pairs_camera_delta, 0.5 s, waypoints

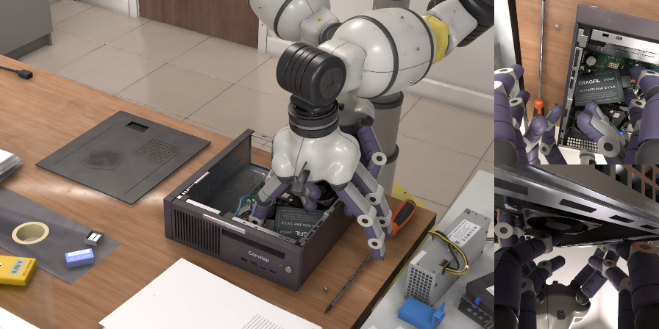R 160 61 1415, -9 89 -45, 99 10 0, 50, tips 30 -38 234, 29 38 234, -29 38 235, -29 -38 235. L 138 119 1416, 11 78 61, -93 -14 34, 202, tips 30 117 234, 29 -115 234, -29 -115 235, -29 116 234. Camera 930, 2 -84 -55

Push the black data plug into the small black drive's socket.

R: position x=-1 y=+2 z=+2 rotation rx=+0.1 ry=+0.3 rz=-0.4 grip=-1 thumb thumb_x=+0 thumb_y=+0 thumb_z=+1 index index_x=+0 index_y=+0 index_z=+0 middle middle_x=+0 middle_y=+0 middle_z=+0 ring ring_x=+0 ring_y=-1 ring_z=+0 | L: position x=+1 y=+0 z=-1 rotation rx=-1.2 ry=+1.7 rz=-1.4 grip=-11 thumb thumb_x=+0 thumb_y=-4 thumb_z=+2 middle middle_x=+0 middle_y=+0 middle_z=-1 ring ring_x=+0 ring_y=-1 ring_z=+1
